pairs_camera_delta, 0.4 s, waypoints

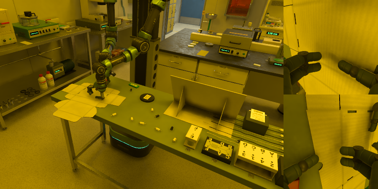R -300 -58 1497, -22 97 7, -30 0 -95, 38, tips 0 -30 128, 12 25 130, -12 25 130. L -349 13 1382, -55 60 58, 75 66 2, 29, tips 0 22 126, 12 -25 130, -12 -25 130. Base. Camera 1608, 4 -85 -52

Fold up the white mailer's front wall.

R: position x=-6 y=+2 z=-16 rotation rx=-0.9 ry=-0.2 rz=+0.3 grip=-11 thumb thumb_x=+0 thumb_y=+7 thumb_z=+3 index index_x=+0 index_y=+0 index_z=+0 middle middle_x=+0 middle_y=+0 middle_z=+0 | L: position x=+6 y=+10 z=+16 rotation rx=+1.5 ry=-0.2 rz=+0.0 grip=+27 thumb thumb_x=+0 thumb_y=+29 thumb_z=+8 index index_x=+0 index_y=+0 index_z=+0 middle middle_x=+0 middle_y=+0 middle_z=+0
